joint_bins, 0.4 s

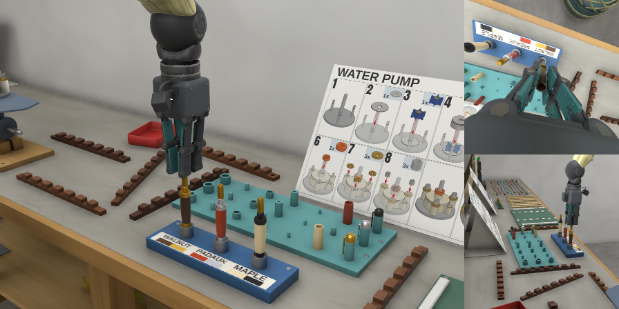R joints 144 4 8 112 -15 -34 7, 690 -176 166, 0 0 -100, -17 98 0, 14. Torso joints 647. Base. Camera 185 -852 509, 63 69 -37, 74 -67 0

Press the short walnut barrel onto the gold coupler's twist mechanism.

120 126 127 128 128 136 129 0 128 128 128 128
